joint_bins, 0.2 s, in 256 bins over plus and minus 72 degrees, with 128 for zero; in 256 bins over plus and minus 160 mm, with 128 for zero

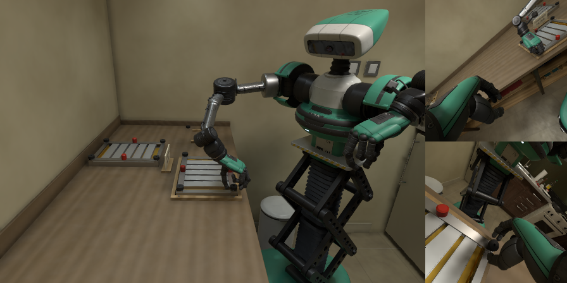R joints 90 27 -104 78 127 -83 -109, 423 -62 50, 0 2 -100, -88 47 1, 35, tips 15 22 124, 24 72 125, 6 71 125, -10 40 66, -22 39 59. L joints 70 115 -46 136 114 -62 -2, 328 310 284, -1 0 -100, -88 48 1, 16, tips 15 -31 125, 23 -61 126, 7 -62 126, -10 -40 66, -21 -39 59. Torso joints 302. Base. Camera 944 625 573, -49 -79 -38, -86 52 3

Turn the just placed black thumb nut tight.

131 114 123 118 121 109 94 93 128 128 128 128 128 128 128 128 128 128 128 128 128 128 128 128 128 128 128 128 128 128 42 128 128 128 128 128 128 128 128 128 128 128 128 128 128 128 128 128 128 128
